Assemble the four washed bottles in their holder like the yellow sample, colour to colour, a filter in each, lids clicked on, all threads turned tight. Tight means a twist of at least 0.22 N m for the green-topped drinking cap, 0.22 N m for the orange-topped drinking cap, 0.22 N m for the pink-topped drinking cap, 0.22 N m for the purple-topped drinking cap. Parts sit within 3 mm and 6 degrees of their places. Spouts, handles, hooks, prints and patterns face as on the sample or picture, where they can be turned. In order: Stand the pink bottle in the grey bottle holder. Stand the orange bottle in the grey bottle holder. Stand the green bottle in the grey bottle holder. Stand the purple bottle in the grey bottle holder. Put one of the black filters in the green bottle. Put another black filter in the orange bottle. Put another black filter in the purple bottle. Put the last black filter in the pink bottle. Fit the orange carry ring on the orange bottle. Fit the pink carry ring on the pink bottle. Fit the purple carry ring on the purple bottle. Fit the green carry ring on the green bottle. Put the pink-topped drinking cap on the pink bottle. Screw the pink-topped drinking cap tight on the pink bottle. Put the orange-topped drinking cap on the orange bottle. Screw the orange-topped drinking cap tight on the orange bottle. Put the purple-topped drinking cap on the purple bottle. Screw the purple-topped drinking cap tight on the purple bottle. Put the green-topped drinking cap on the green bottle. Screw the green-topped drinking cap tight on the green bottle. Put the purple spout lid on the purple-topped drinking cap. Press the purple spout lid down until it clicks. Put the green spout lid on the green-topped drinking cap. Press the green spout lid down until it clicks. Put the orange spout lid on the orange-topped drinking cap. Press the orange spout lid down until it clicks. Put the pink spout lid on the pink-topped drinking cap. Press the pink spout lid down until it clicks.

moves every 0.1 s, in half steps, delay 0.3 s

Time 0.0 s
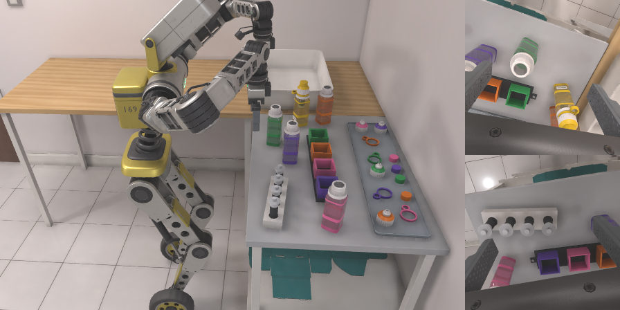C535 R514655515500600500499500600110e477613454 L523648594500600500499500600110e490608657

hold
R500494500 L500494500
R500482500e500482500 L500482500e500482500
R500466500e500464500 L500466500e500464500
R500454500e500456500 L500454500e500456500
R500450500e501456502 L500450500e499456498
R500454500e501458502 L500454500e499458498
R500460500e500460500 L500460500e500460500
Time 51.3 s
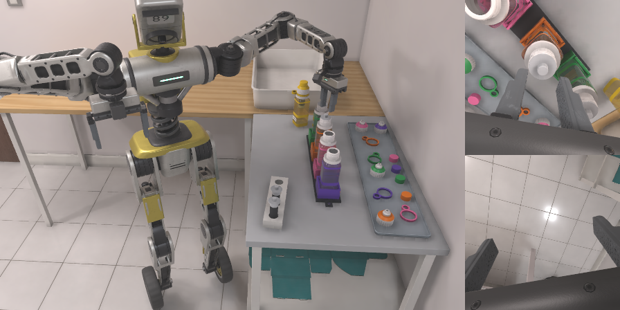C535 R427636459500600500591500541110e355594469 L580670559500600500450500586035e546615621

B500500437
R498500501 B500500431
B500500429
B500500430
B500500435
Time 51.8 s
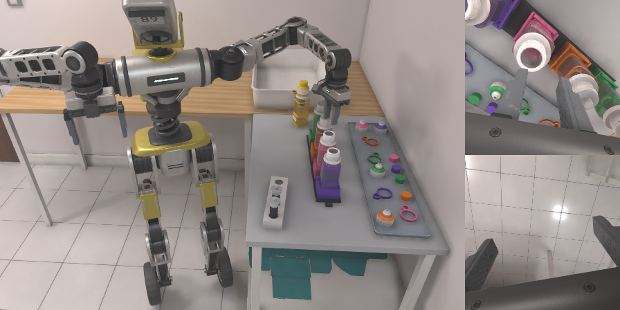C535 R407636462500600500597500523110e338594488 L577670531500600500467500595035e557615596

B500500443
B500500454
B500500467
R502500499 B500500481
L503500501 B504500494
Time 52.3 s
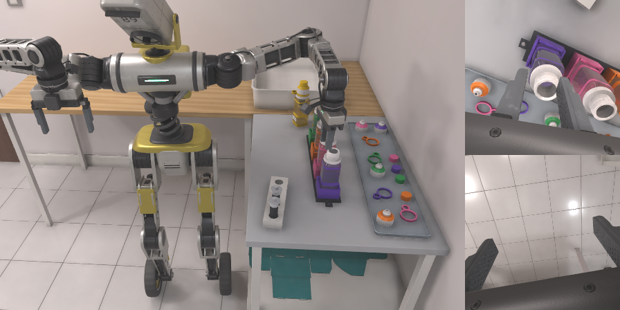C535 R385636473500600500600500498110e324594513 L566670497500600500491500600035e562615568

R502500499 B515500500
L502500499 B529500501
B537500500
B533500500
B518500500
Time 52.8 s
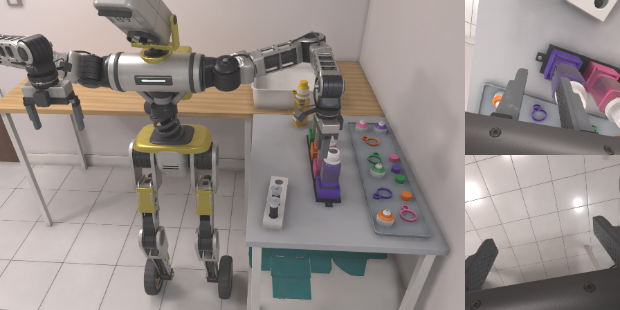C535 R381636472500600499600500493110e323594510 L563670488500600500496500600035e562615558

B504500507
B498500522
L502500504 B498500540
R503500496 L502502499500498500500 B499500552
R503500496 B500500557
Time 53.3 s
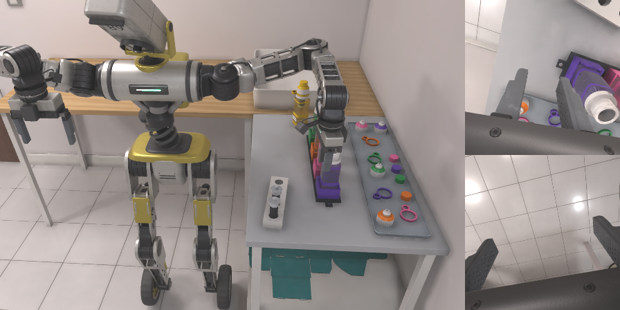C535 R381636459500600500600500495110e323594498 L564670478500600500495500600035e561615552

B500500554
B500500542
B501500525
R498500501
L498500496
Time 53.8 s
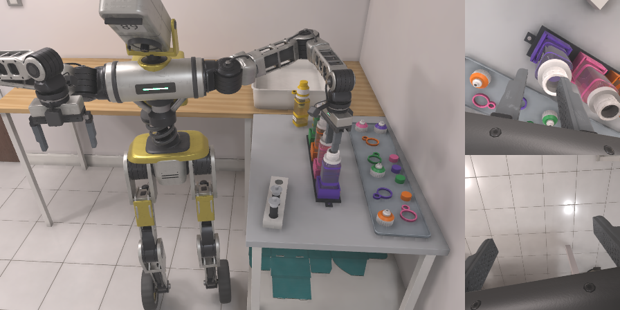C535 R399636450500600500599500514110e335594477 L574670505500600500475500597035e557615576

R498500501
hold
hold
hold
L476504482500496500500
